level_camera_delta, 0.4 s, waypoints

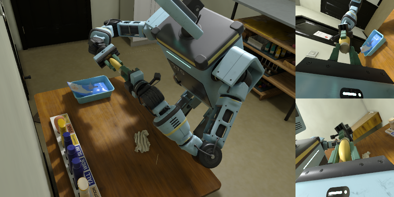R -93 587 956, 57 0 -82, -72 47 -51, 30. L -59 589 910, -58 0 82, 10 99 7, 30. Base. Camera 1598, 5 62 78, 100 -7 0

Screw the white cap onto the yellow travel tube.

R502500500559499417488 L499500500440500585470 B500500500
